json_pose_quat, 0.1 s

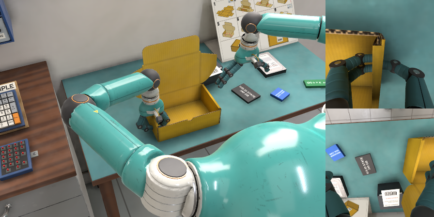R 523 -240 139, 1 1 -100, -1 100 1, 126, tips 0 -102 126, 12 102 129, -12 100 130. L 528 123 17, -1 1 -100, 1 100 1, 4, tips 0 7 127, 12 -14 130, -12 -14 130. Base. Camera -316 375 952, 69 -24 -69, -36 -93 -4
{"right": {"position": [0.523, -0.240, 0.139], "rotation": [0.003, -0.006, 1.000, 0.003], "gripper": 0.126, "thumb": [0.000, -0.102, 0.126], "index": [0.012, 0.102, 0.129], "middle": [-0.012, 0.100, 0.130]}, "left": {"position": [0.528, 0.123, 0.017], "rotation": [0.003, -0.005, -1.000, -0.003], "gripper": 0.004, "thumb": [0.000, 0.007, 0.127], "index": [0.012, -0.014, 0.130], "middle": [-0.012, -0.014, 0.130]}, "base": [0.000, 0.000, 0.000]}

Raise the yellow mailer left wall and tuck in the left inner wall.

{"right": {"thumb": [0.000, -0.102, 0.125], "index": [0.012, 0.103, 0.128], "middle": [-0.012, 0.102, 0.128]}, "left": {"position": [0.528, 0.123, 0.016], "rotation": [0.003, -0.004, -1.000, -0.003], "gripper": 0.001, "thumb": [0.000, 0.002, 0.123], "index": [0.012, -0.010, 0.128], "middle": [-0.012, -0.010, 0.128]}, "base": [0.000, 0.000, -0.001]}
